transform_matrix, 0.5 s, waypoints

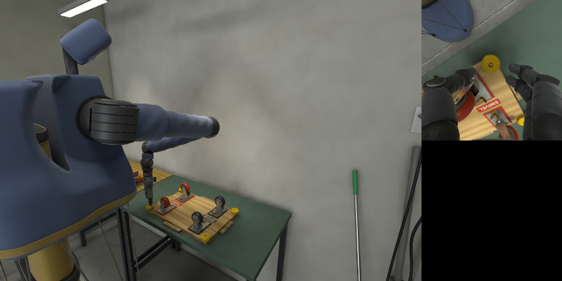R 473 229 95, 3 7 -100, 51 86 7, 64, tips 0 -44 176, 15 44 178, -15 43 178. Base. Camera -248 -880 826, 75 61 -26, 63 -78 -1
matrix: -0.862 0.506 0.033 0.473 0.507 0.859 0.068 0.229 0.006 0.075 -0.997 0.095; gripper: 0.064; thumb: 0.000 -0.044 0.176; index: 0.015 0.044 0.178; middle: -0.015 0.043 0.178
base: 0.000 0.000 0.000

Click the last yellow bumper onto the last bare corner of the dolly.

matrix: -0.866 0.435 0.245 0.471 0.498 0.717 0.488 0.224 0.037 0.545 -0.838 0.237; gripper: 0.080; thumb: 0.000 -0.051 0.177; index: 0.015 0.050 0.178; middle: -0.015 0.050 0.178
base: 0.000 0.000 0.001
